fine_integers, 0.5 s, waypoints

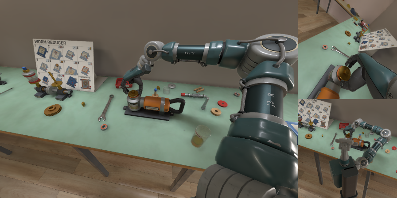R 537 -191 997, -1 0 -100, 62 79 -1, 50, tips 15 14 124, 24 79 126, 6 79 126, -10 43 56, -22 41 51. Base. Head -30 42. Camera 125 -46 1335, 64 -37 -67, -50 -87 0
53668,-19136,99737,-10275,-29618,72,5014,1462,1409,12450,2365,7944,12574,574,7902,12551,-999,4281,5587,-2171,4150,5085,0,0,0,-5224,7334

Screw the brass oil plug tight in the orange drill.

53815,-19110,99677,4498,-31022,111,5952,1471,931,12445,2361,8368,12572,572,8381,12548,-986,3985,6225,-2176,3936,5595,5,5,3,-5211,7326
